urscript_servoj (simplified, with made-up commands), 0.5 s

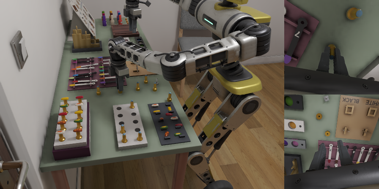R joints 105 79 -93 117 -82 99 -156, 360 -350 182, 1 0 -100, -26 97 0, 27. L joints 75 1 -82 63 74 -90 76, 493 -34 29, -1 0 -100, -26 97 1, 10. Torso joints 366. Base. Camera 627 886 636, -21 -79 -57, -97 25 1
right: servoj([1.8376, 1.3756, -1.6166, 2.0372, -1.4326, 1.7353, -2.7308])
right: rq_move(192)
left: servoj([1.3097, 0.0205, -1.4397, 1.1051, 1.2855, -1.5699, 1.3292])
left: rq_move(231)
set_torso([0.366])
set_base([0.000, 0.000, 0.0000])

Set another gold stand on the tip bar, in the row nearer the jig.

right: servoj([1.8398, 1.3743, -1.6149, 2.0364, -1.4304, 1.7385, -2.7300])
left: servoj([1.4060, 0.1236, -1.3967, 1.2435, 1.3699, -1.6680, 1.3575])
left: rq_move(255)
set_torso([0.365])
